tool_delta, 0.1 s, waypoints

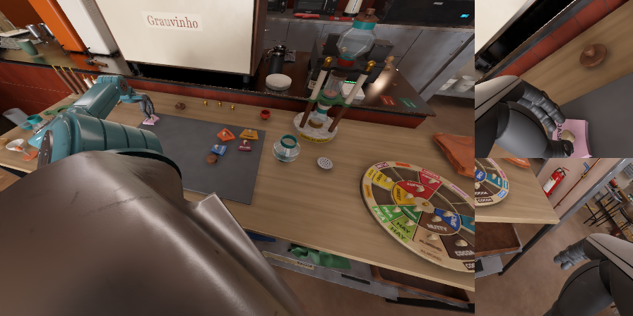R 490 321 -274, 0 100 0, 95 0 31, 96, tips 15 -12 123, 21 106 124, 4 106 125. L -427 470 646, 0 100 0, 11 0 -99, 23, tips 15 -28 124, 24 -65 126, 6 -66 125. Base. Head 52 52. Camera 523, 0 78 62, 100 0 0

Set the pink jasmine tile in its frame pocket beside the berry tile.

R500500500t500500500 L500499517500500500486t500493500i500508500m500508500 B500501500 E499500
